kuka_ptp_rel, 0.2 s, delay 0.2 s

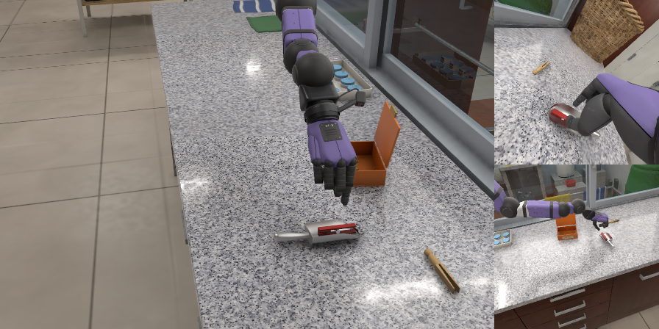R joints 13 24 66 -13 -43 3, 653 -85 1003, 18 3 -98, 98 -5 17, 8, tips 15 28 122, 15 64 122, 6 37 87, -9 31 78, -18 32 70. Torso joints 502. Base. Camera 1412 -404 1564, -84 16 -52, 20 98 -2

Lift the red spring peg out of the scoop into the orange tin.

PTP_REL {A1 0.16, A2 1.07, A3 -1.86, A4 -0.03, A5 0.02, A6 -0.83}
GRIP(2.5)
SET_thumb({thumb_x -0.1, thumb_y 1.2, thumb_z -0.4})
SET_middle({middle_x 0.0, middle_y -0.6, middle_z -2.5})
SET_ring({ring_x 0.0, ring_y -1.1, ring_z -3.6})
SET_little({little_x 0.8, little_y -0.9, little_z -1.8})
